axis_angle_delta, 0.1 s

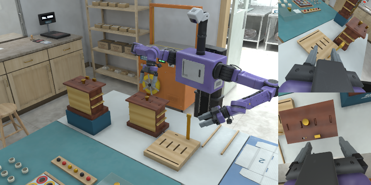R 471 -119 277, 35 7 -94, 19 -98 0, 94. L 525 371 216, 55 -68 -49, -72 -68 15, 46. Base. Camera 1580 1065 1009, -59 -68 -44, -74 67 -3

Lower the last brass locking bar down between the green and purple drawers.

right position: -3.2 -5.7 -0.3; rotation: -0.55 0.77 -0.33 0.3
left position: 0.0 -0.2 0.9; rotation: 0.26 0.64 0.72 11.7
base: 0.0 0.0 0.0
